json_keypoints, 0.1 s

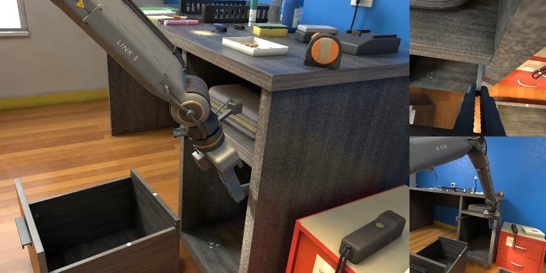R 920 -113 472, 47 0 -88, 0 -100 0, 9. Camera 521 -673 927, 44 80 -42, 89 -46 5
{"arm": {"points": [863.2, -112.8, 577.3, 919.9, -98.0, 471.6, 919.9, -127.3, 471.5]}}

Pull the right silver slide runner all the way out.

{"arm": {"points": [835.4, -113.3, 577.1, 892.0, -102.5, 471.4, 892.1, -122.5, 471.3]}}
